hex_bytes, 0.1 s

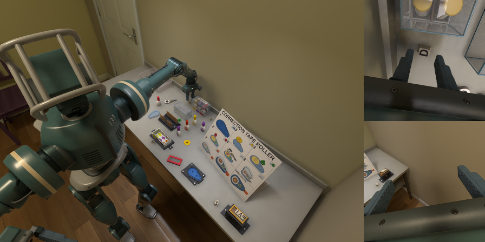R -240 467 37, 90 40 -17, -8 -21 -97, 110. L 57 967 1147, -1 100 1, -81 0 -58, 37. Base. Camera 1020, 0 73 68, 100 0 0

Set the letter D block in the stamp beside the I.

8008008008008008000008047FF859800800800A94800800800
